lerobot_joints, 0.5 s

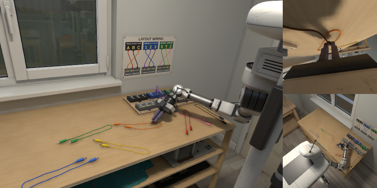R joints 63 53 -88 101 -82 77 -67, 686 106 32, -12 74 -66, -99 -17 -1, 11. Torso joints 682. Base. Camera -75 671 616, 78 -47 -41, -49 -87 7
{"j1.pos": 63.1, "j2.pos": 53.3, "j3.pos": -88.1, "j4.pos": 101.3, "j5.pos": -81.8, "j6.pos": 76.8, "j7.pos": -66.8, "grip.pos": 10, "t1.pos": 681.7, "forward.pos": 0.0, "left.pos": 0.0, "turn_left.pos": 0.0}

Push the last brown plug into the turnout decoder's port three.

{"j1.pos": 52.5, "j2.pos": 70.1, "j3.pos": -82.7, "j4.pos": 96.3, "j5.pos": -82.1, "j6.pos": 86.2, "j7.pos": -64.7, "grip.pos": 0, "t1.pos": 681.7, "forward.pos": 0.0, "left.pos": 0.0, "turn_left.pos": 0.0}
